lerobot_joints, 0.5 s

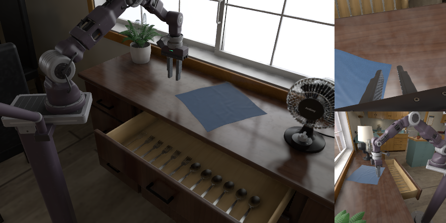R joints -37 55 14 74 -14 53 3, 505 316 265, 0 -1 -100, -77 64 0, 32. Camera 387 -815 856, 6 82 -57, 100 -7 0
{"j1.pos": -37.0, "j2.pos": 55.1, "j3.pos": 13.8, "j4.pos": 73.9, "j5.pos": -14.4, "j6.pos": 53.0, "j7.pos": 3.3, "grip.pos": 29}

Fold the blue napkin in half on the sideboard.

{"j1.pos": -37.1, "j2.pos": 64.9, "j3.pos": 17.3, "j4.pos": 65.8, "j5.pos": -19.9, "j6.pos": 52.3, "j7.pos": -7.6, "grip.pos": 29}
